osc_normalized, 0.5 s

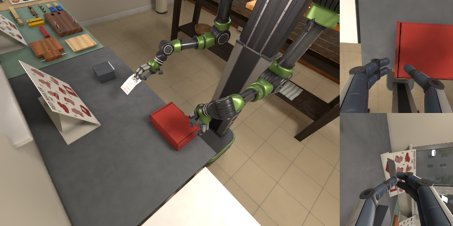R 548 -308 183, 98 2 -21, 21 -2 98, 0, tips 0 -6 145, 12 8 147, -12 7 147. L 491 125 130, 15 0 -99, -2 -100 0, 30, tips 0 24 146, 12 -23 146, -12 -23 147. Base. Camera 926 355 864, -43 -42 -80, -77 63 8

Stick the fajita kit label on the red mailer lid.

[-0.067, 0.698, 0.009, -0.017, 0.019, 0.042, 1.00, 0.000, 0.000, 0.000, 0.000, 0.000, 0.000, 0.000, 0.000, 0.000, 0.120, -0.032, 0.000, 0.008, 0.105, 0.026, 0.53, 0.000, 0.000, 0.000, 0.000, 0.000, 0.000, 0.000, 0.000, 0.000, 0.000, 0.000, 0.000]
